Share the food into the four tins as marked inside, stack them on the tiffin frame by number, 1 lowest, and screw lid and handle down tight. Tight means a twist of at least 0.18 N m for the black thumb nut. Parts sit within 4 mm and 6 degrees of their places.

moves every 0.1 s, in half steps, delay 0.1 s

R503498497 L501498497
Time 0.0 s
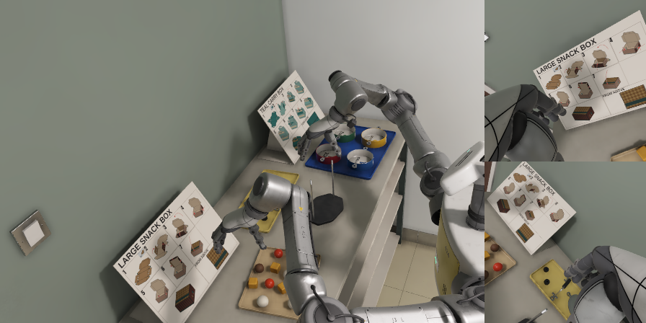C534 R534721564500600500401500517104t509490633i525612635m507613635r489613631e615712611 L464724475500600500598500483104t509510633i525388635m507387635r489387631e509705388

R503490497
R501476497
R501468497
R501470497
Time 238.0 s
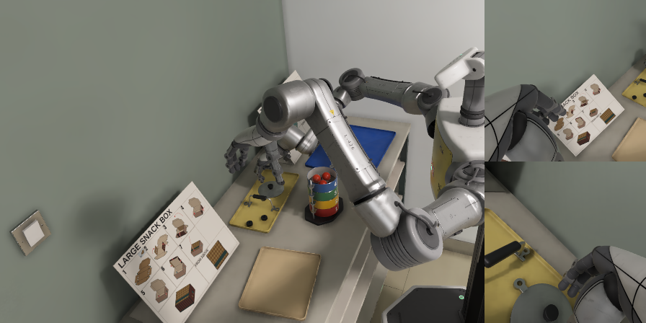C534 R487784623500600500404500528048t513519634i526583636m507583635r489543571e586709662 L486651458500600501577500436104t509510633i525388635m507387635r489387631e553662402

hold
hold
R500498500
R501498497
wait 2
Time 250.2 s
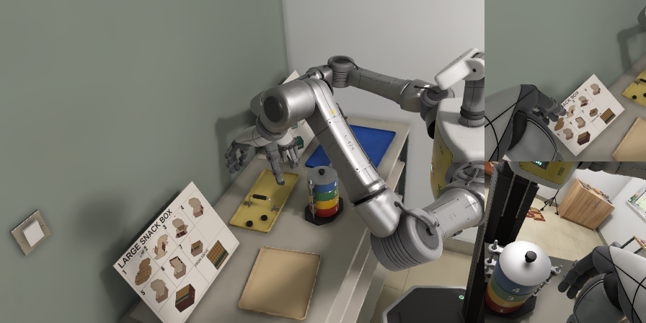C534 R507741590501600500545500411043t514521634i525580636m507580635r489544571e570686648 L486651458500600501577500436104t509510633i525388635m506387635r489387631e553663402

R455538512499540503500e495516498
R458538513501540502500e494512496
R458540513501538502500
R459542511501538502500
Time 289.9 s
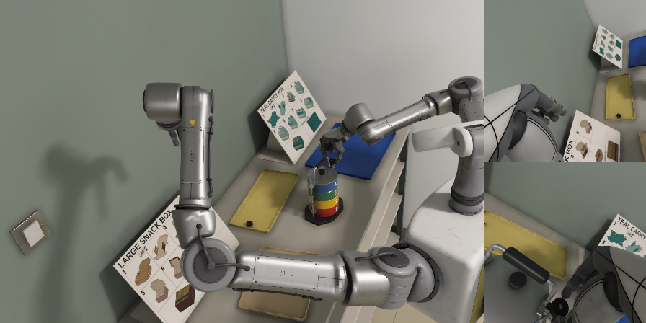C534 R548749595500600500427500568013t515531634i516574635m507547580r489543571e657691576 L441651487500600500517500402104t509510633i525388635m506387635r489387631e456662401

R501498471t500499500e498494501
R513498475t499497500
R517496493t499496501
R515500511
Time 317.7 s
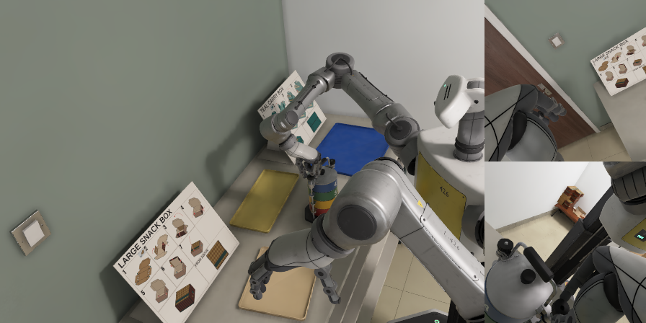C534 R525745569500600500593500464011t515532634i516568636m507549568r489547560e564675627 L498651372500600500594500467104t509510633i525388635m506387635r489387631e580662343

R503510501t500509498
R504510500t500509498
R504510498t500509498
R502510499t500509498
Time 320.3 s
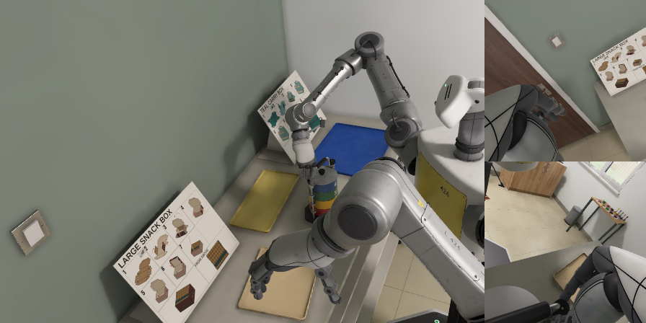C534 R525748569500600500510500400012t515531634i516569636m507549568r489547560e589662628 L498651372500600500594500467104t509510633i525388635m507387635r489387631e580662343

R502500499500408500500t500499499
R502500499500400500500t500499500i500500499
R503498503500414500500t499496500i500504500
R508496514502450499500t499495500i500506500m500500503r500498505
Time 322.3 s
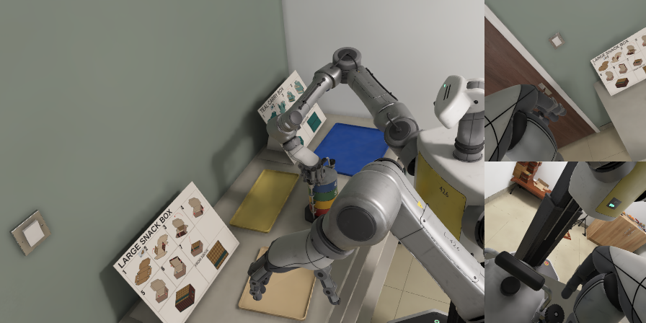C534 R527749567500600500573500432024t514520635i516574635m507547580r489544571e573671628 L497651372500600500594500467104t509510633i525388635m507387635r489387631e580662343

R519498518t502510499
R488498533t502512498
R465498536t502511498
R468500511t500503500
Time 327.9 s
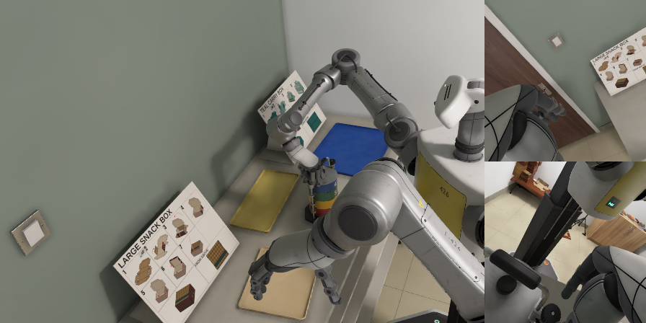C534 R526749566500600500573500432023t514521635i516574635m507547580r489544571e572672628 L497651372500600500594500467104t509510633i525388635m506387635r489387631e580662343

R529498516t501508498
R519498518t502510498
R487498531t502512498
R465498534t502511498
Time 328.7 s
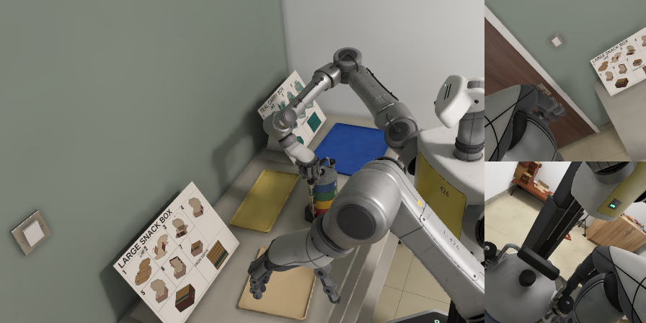C534 R523749572501600500573499432018t515529634i516578636m507547580r489544571e572672628 L498651373500600500594500467104t509510633i525388635m506387635r489387631e580662343

R479500485i500495499e474512496
R488500481t500499500i500493499e481504495
R518498466i500493499
R542498465
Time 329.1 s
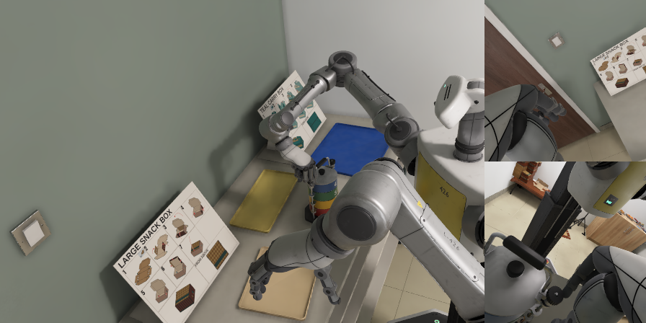C534 R521749566501600500573500432017t515527634i516573635m507547580r489544571e568674627 L497651372500600500594500467104t509510633i525388635m506387635r489387631e580662343

R538498488i500501500
R524498510
R517498519
R521500519t501506499i500501500
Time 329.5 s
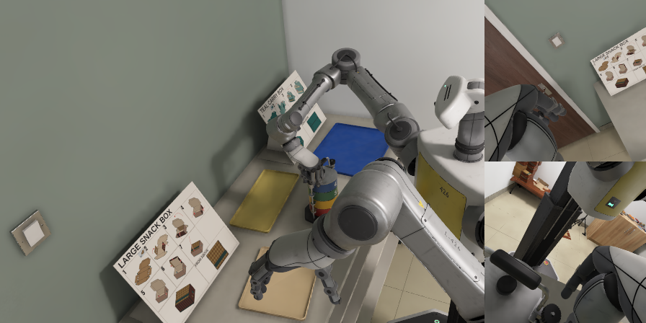C534 R526749566500600500573500432024t514521635i516574635m507547580r489544571e572672628 L497651372500600500594500467104t509510633i525388635m506387635r489387631e580662343

R527500517t502508499
R519498520t502510499
R488498533t502512499
R465498534t502511499
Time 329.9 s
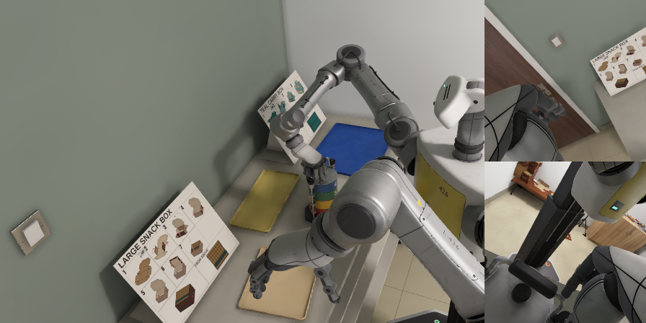C534 R528749571500600500573500432018t515527634i516575635m507547580r489544571e575670628 L498651373500600500594500467104t509510633i525388635m507387635r489387631e580662343

R468500511t501503500
R482500488t500497500
R487498479
R483498481i499496499
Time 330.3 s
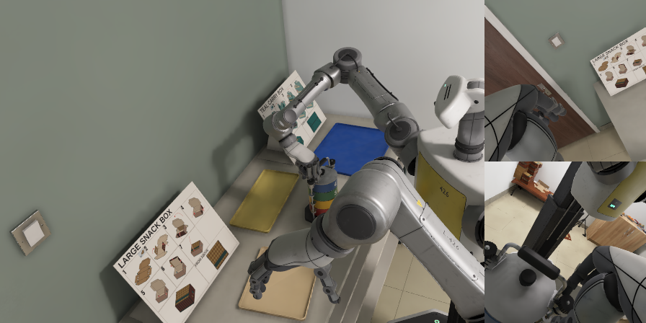C534 R523749571501600500573499432018t515528634i517579636m507547580r489544571e571672628 L498651373500600500594500467104t509510633i525388635m506387635r489387631e579662343

R477498486i499495499
R488500481i500494499
R520500465i500493499
R542498465i500497500
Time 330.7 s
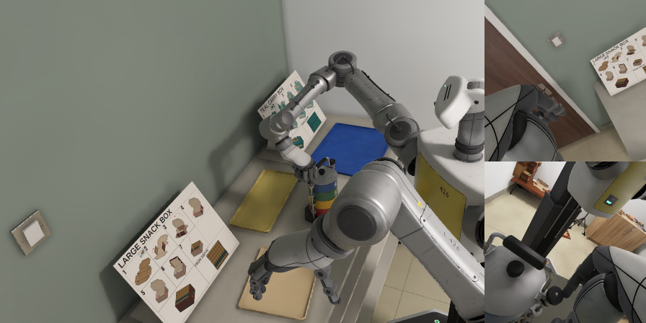C534 R520749567501600500573500432017t515527634i516574635m507547580r489544571e568674627 L497651372500600500594500467104t509510633i525388635m506387635r489387631e580662343

R537496489i500500501
R522498510i500502500
R517500519i500501500
R522500521
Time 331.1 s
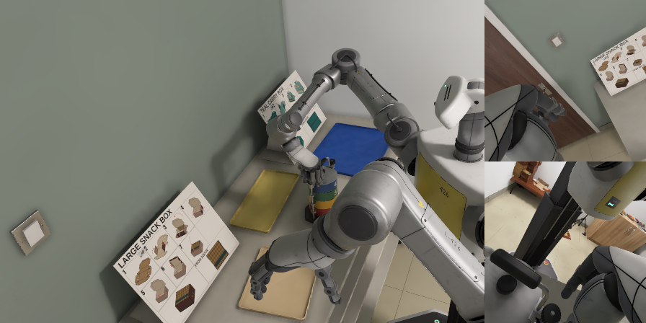C534 R526749565500600500573500432023t514522634i516574635m507547580r489544571e570672628 L498651372500600500594500467104t509510633i525388635m506387635r489387631e580662343

R529498516t501507499
R519498518t502509499
R488498533t502512499
R465498536t502511499
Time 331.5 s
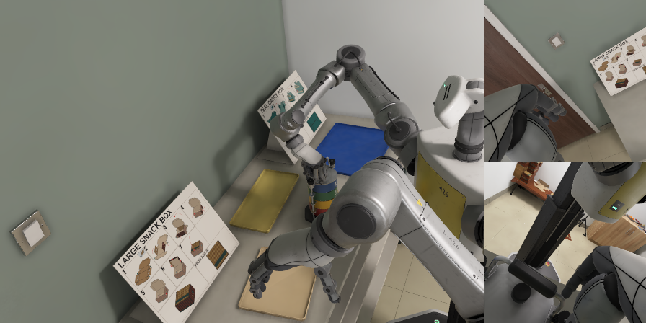C534 R529749570500600500573500432021t514524634i516574635m507547580r489544571e575670628 L498651373500600500594500467104t509510633i525388635m507387635r489387631e580662343

R469500513t500503500
R482502488t500497500
R487500479
R483498479
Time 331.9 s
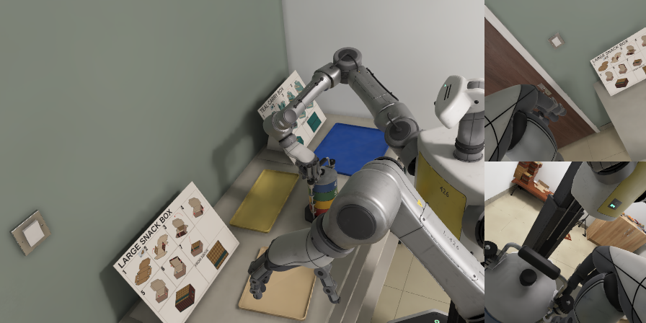C534 R523749571501600500573499432019t515528634i516579636m507547580r489544571e571673628 L498651373500600500594500467104t509510633i525388635m506387635r489387631e579662343

R476498484i500494499
R487498490
R518498497i500493499
R539498501
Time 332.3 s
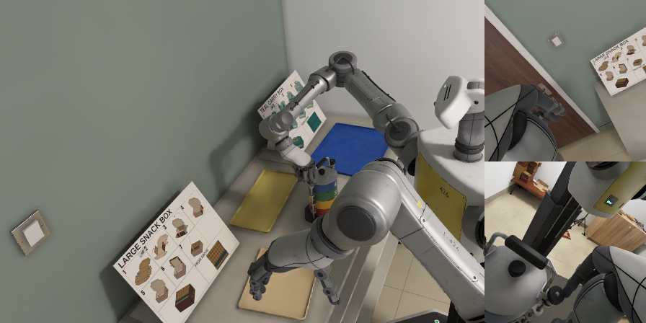C534 R520749569501600500573500432018t515527634i516576635m507547580r489544571e568674628 L497651372500600500594500467104t509510633i525388635m506387635r489387631e580662343

R533498501
Ri500499500
Ri500502500
hold
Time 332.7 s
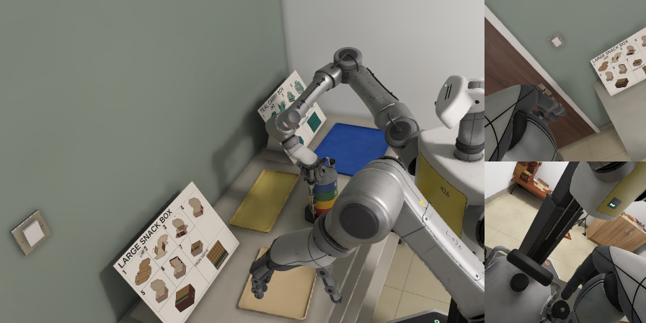C534 R525749569500600500573500432016t515527634i516572635m507547580r489544571e572672628 L498651373500600500594501467104t509510633i525388635m507387635r489387631e580662343

hold
R506498510
R510496520
R502498525
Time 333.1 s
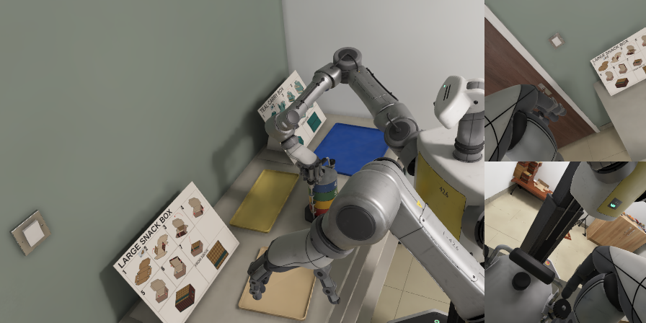C534 R525749571500600500573500432017t515527634i516574635m507547580r489544571e573671628 L498651373500600500594500467104t509510633i525388635m506387635r489387631e580662343

R490498524
R487500505
R490498487
R489498479i500497500
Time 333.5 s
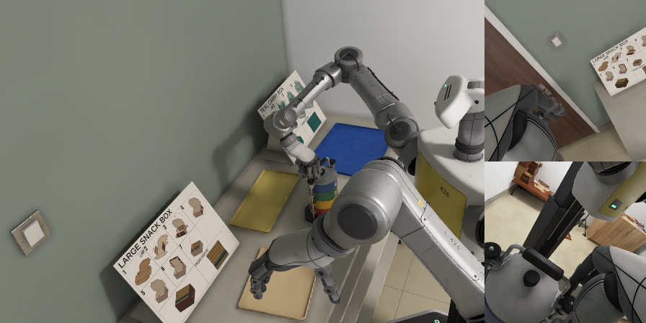C534 R524749573501600500573499432019t515527634i517578636m507547580r489544571e572672628 L498651373500600500594500467104t509510633i525388635m507387635r489387631e580662343

R483498479
R478500483i500495500
R480500484i500493499
R510500472i500492499
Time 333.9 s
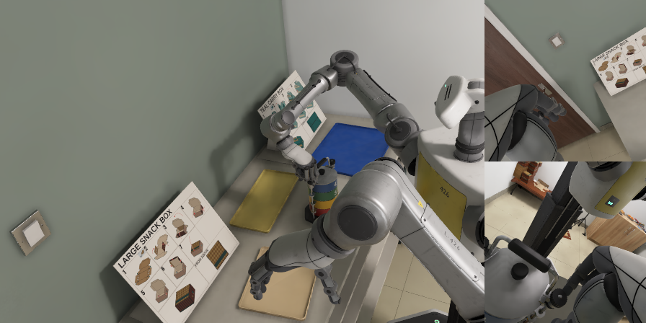C534 R520749569501600500573500432020t515527634i516579636m507547580r489544571e569674628 L498651372500600500594500467104t509510633i525388635m506387635r489387631e580662343

R540498461i500494499
R543496478i499500500
R526496504i500502500
R517500519t500502500
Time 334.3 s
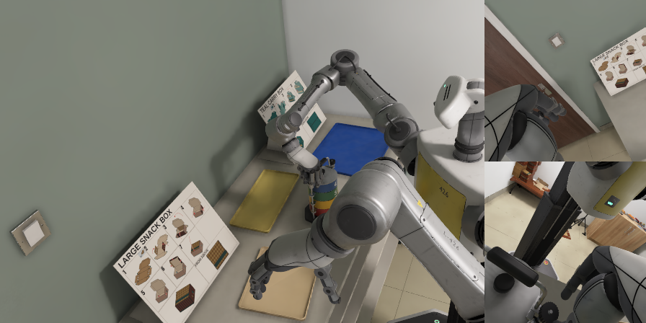C534 R525749565500600500573500432022t514522634i516573635m507547580r489544571e570673628 L498651372500600500594500467104t509510633i525388635m506387635r489387631e580662343

R519500520t501505500
R527500517t501507500i500501500
R524498516t502509499
R497498529t502512499
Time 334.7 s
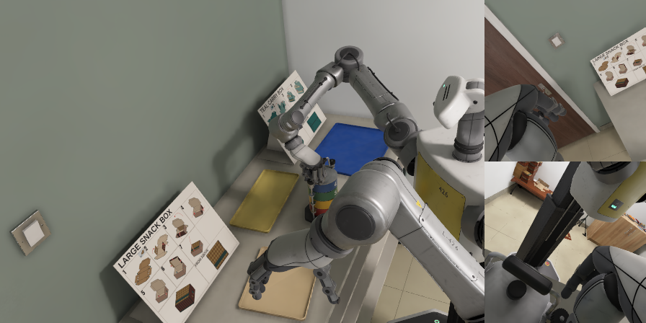C534 R528749568500600500573500432026t513519635i517574635m507547580r489544571e574671628 L497651373500600500594500467104t509510633i525388635m506387635r489387631e580662343

R469498539t502513498
R465500521t501506499
R478500494t500498500
R485500480t499496501
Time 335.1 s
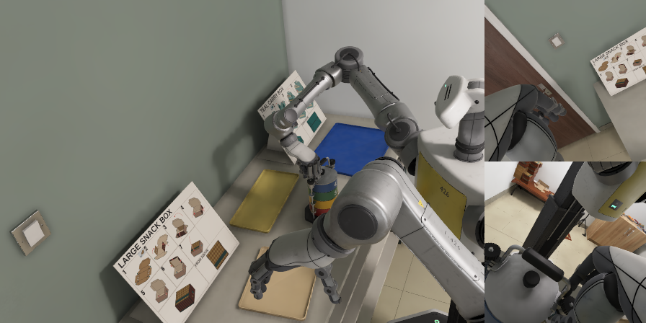C534 R524749573501600500573499432016t515531634i517578636m507547580r489544571e572672628 L497651373500600500594500467104t509510633i525388635m506387635r489387631e580662343

R484498478t499496501
R480498483i499494499
R480498484t500499500i499493499
R510500472
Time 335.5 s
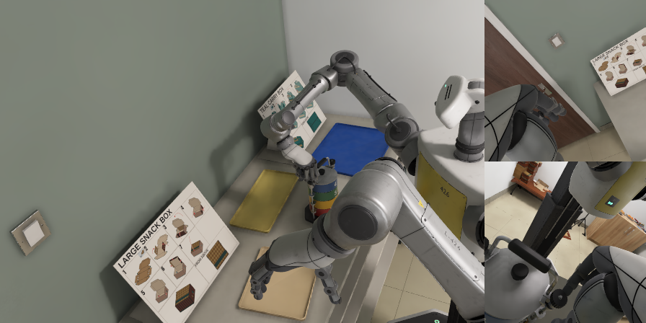C534 R520749569501600500573500432019t515527634i516576635m507547580r489544571e568675628 L498651372500600500594500467104t509510633i525388635m506387635r489387631e580662343

R540498461i500494500
R541496478i500499500
R526496504i500502500
R517500519
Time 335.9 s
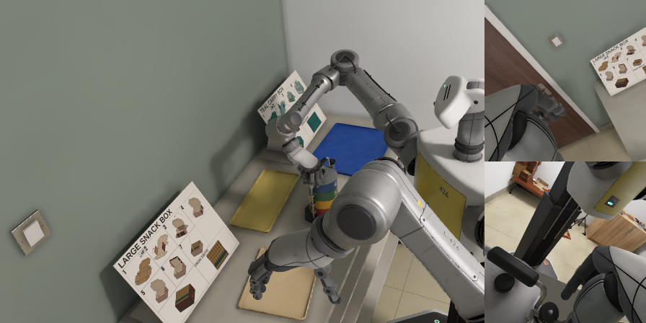C534 R525749565500600500573500432021t514522635i516573635m507547580r489544571e570673628 L498651372500600500594500467104t509510633i525388635m506387635r489387631e580662343

R519500520t501505499
R525500518t501507499
R524500516t502509498
R499498529t502511498
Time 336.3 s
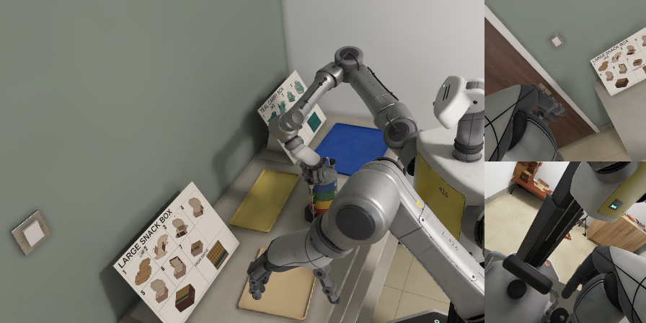C534 R528749568500600500573500432025t513520635i516574635m507547580r489544571e574671628 L497651373500600500594500467104t509510633i525388635m507387635r489387631e580662343

R469498539t502512498
R465500521t501505500
R480500493t500498501
R485498480t499496501
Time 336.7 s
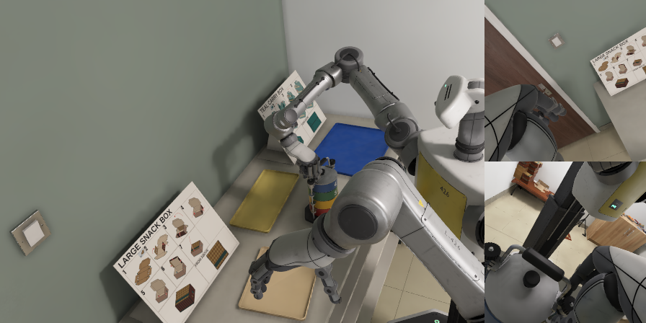C534 R524749573501600500573499432015t515531633i516577635m507547580r489544571e573672628 L498651373500600500594500467104t509510633i525388635m506387635r489387631e580662343

R483498479
R480498483i500495499
R482500484i500493499
R510500472
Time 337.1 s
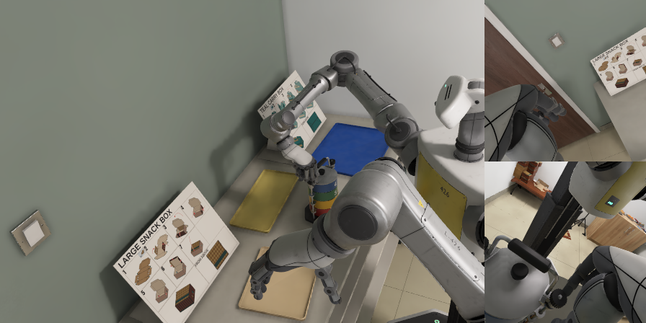C534 R520749569500600500573500432019t515527634i516578635m507547580r489544571e569674628 L498651372500600500594500467104t509510633i525388635m506387635r489387631e580662343

R538498462i500495500
R541496478i500499500
R526496504i500501500
R517500519i500502500
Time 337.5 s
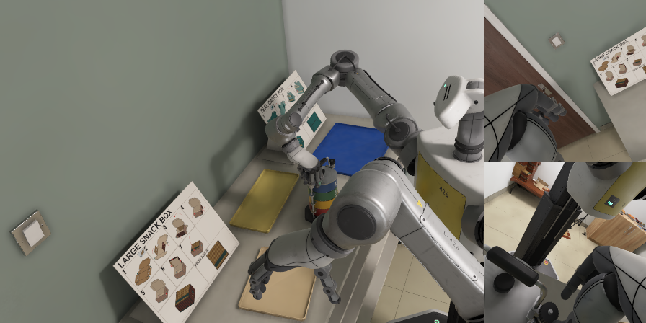C534 R525749564500600500573501432020t514524634i516572635m507547580r489544571e569674628 L498651372500600500594500467104t509510633i525388635m506387635r489387631e580662343

R520500522
R525500518t501507499
R524498516t502509499
R497498529t502512499
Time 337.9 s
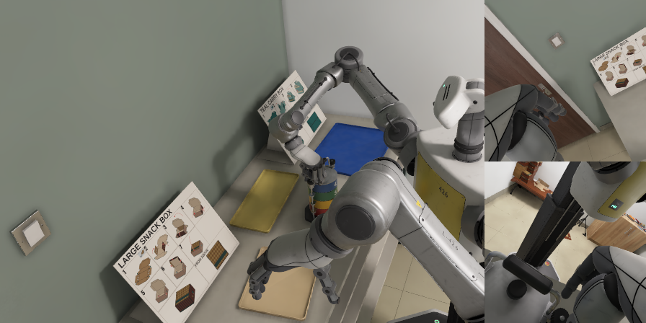C534 R529749569500600500573500432025t513520635i516574635m507547580r489544571e575670629 L497651373500600500594500467104t509510633i525388635m506387635r489387631e580662343

R469498539t502512498
R465500521t501506499
R480502493t500498500
R485500480t499496501
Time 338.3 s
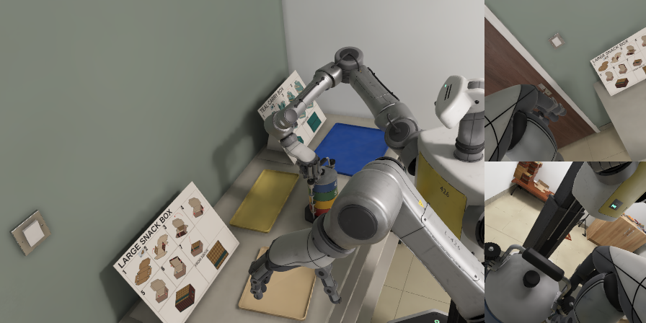C534 R524750573501600500573499432015t515531633i517577636m507547580r489544571e572672628 L497651373500600500594500467104t509510633i525388635m506387635r489387631e580662343

R483498479
R478498483i499495500e474508496
R482498488t500499500i500493499
R508498494
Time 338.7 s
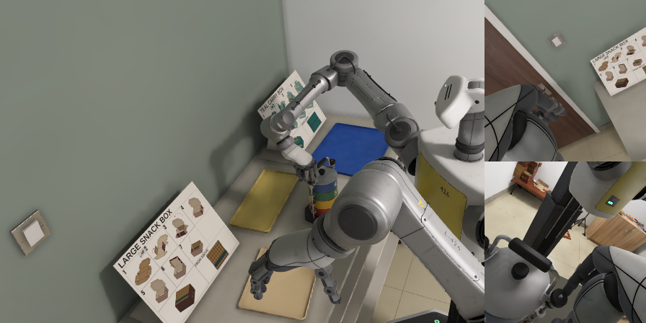C534 R520749569500600500573500432019t515527634i516578636m507547580r489544571e569674628 L498651372500600500594500467104t509510633i525388635m507387635r489387631e580662343

R537500500i500494499
R538498502
Ri500497500
Ri500501500
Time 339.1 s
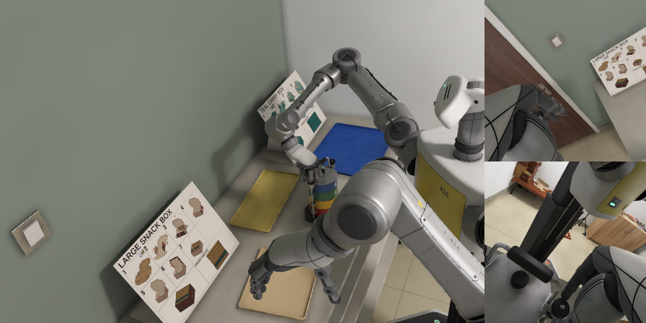C534 R525749569500600500573500432016t515527634i516572635m507547580r489544571e572672628 L498651373500600500594501467104t509510633i525388635m506387635r489387631e580662343

Ri500503500
hold
hold
R508496510
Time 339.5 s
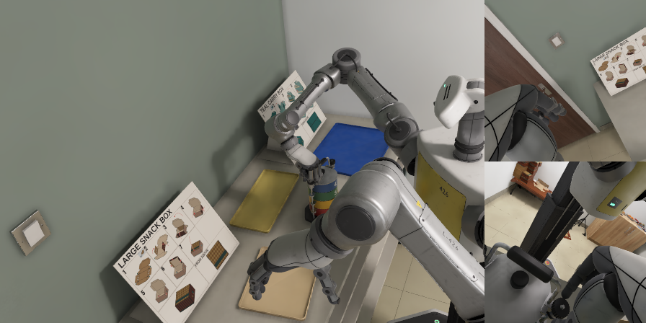C534 R524750569500600500573500432018t515527634i516574635m507547580r489544571e571672628 L497651373500600500594500467104t509510633i525388635m506387635r489387631e580662343

R510496520
R502498525
R490500524
R488500507
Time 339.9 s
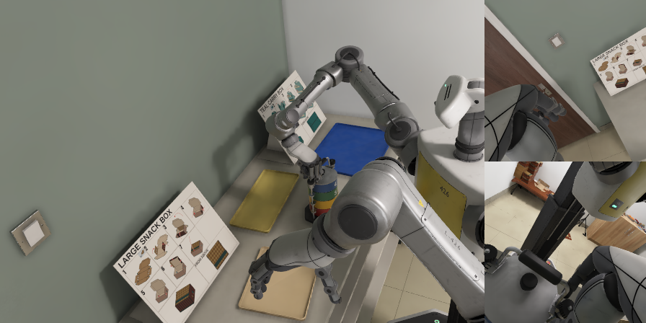C534 R525749573500600500573500432018t515527634i516576635m507547580r489544571e573671628 L498651373500600500594500467104t509510633i525388635m506387635r489387631e580662343

R490498487i500499500
R489498479i500497500
R483498479i500495500
R478500483
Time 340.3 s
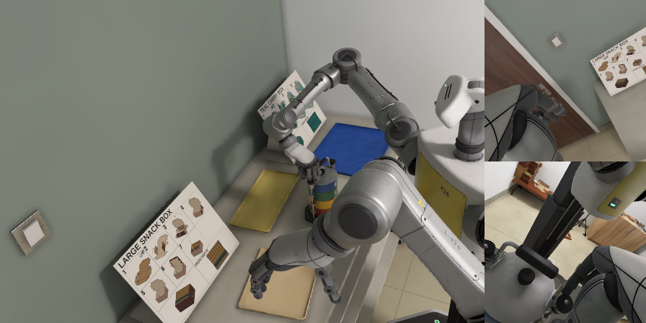C534 R523749571501600500573500432020t515527634i516579636m507547580r489544571e571672628 L498651373500600500594500467104t509510633i525388635m507387635r489387631e580662343

R482500484i500493499
R509498470i500491498
R538498460
R541496478i500499500
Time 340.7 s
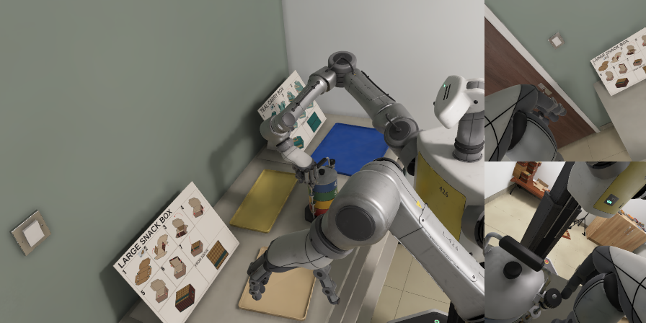C534 R523750565500600500573500432016t515527634i516571635m507547580r489544571e568674628 L497651373500600500594500467104t509510633i525388635m506387635r489387631e580662343

R526496506i500503501
R517498519
R519500520
R527500517t501507499
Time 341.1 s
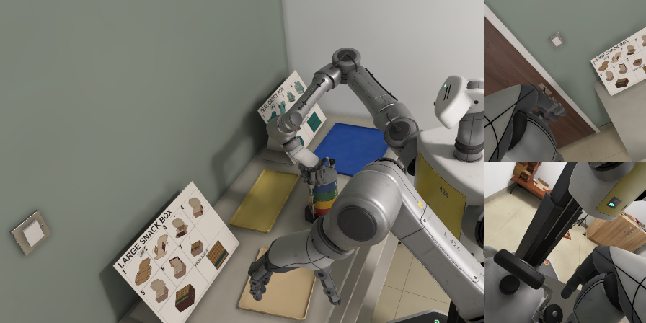C534 R526749567500600500573500432024t514521635i517574636m507547580r489544571e572671628 L497651372500600500594500467104t509510633i525388635m506387635r489387631e580662343

R527500517t502509499
R499500529t502512499
R468498537t502513499
R463498520t501505499
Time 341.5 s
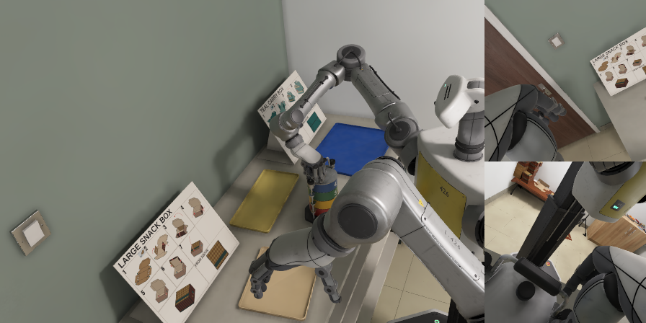C534 R526749573500600500573500432015t515530634i517574636m507547580r489544571e574671629 L498651373500600500594501467104t509510633i525388635m507387635r489387631e580662343

R478500494t500498500
R485500480t499496501
R484498478i499497499
R480498483t500498500i499495499
